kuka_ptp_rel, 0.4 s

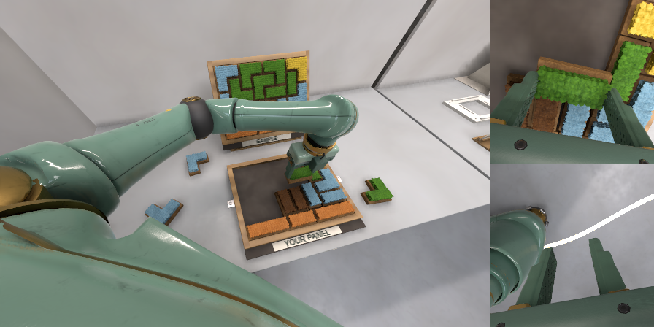R joints 98 116 -87 136 -124 111 -15, 249 -465 143, 0 0 -100, -2 -100 0, 36. L joints 80 9 -77 91 112 -126 161, 467 -3 68, 3 3 -100, 63 -77 0, 69. Torso joints 289. Base. Head 26 54. Camera 152 31 486, 52 25 -81, 43 -90 0

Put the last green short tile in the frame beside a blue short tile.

L: PTP_REL {A1 -0.31, A2 -0.17, A3 -0.05, A4 -0.29, A5 -0.52, A6 0.26, A7 -0.30}
L: GRIP(58.8)
